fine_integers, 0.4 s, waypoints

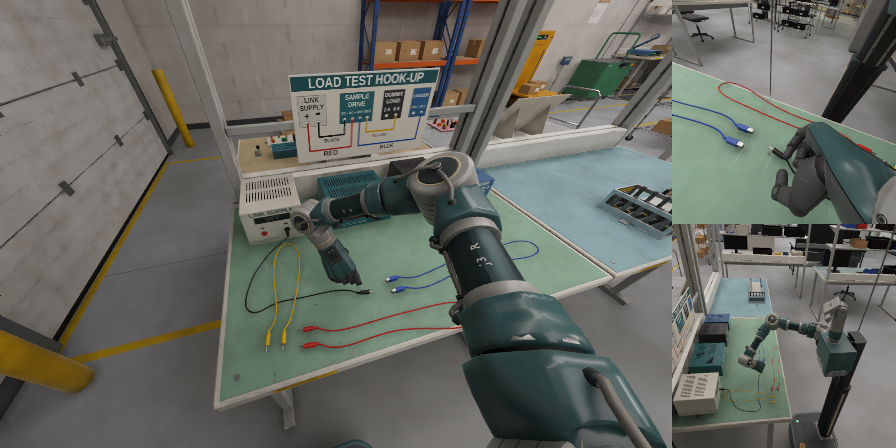R 494 -185 62, 14 -45 -88, -99 -8 -11, 7, tips 17 31 106, 18 63 108, 7 43 74, -10 40 66, -21 39 60. Base. Head -16 42. Camera 135 -26 606, 71 -20 -67, -27 -96 0
49379,-18521,6210,20605,-19516,6120,716,1725,3100,10630,1787,6307,10794,656,4325,7379,-996,4034,6577,-2099,3938,5956,0,0,0,-2766,7340

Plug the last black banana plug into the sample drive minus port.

45889,-19892,1291,17492,-21080,4384,771,1731,3094,10635,1781,6331,10767,655,4323,7385,-1002,4079,6557,-2068,3943,5966,-7,4,5,-2766,7340
